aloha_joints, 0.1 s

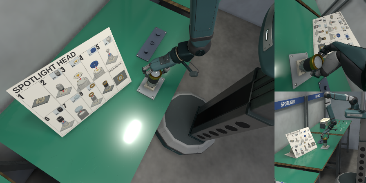R joints -23 71 129 -58 -15, 391 148 131, 9 -12 -99, 82 57 1, 62, tips 14 8 124, 24 84 125, 7 85 125. Torso joints 908. Camera 345 534 757, 11 -39 -92, -89 -45 8
[-0.403, 1.246, 2.247, -1.019, -0.254, 0.64, 0.014, 0.008, 0.124, 0.024, 0.084, 0.125, 0.007, 0.085, 0.125, 0.908]

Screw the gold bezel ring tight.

[-0.442, 1.289, 2.258, -1.144, -0.571, 0.65, 0.015, 0.008, 0.124, 0.024, 0.085, 0.125, 0.007, 0.085, 0.125, 0.908]
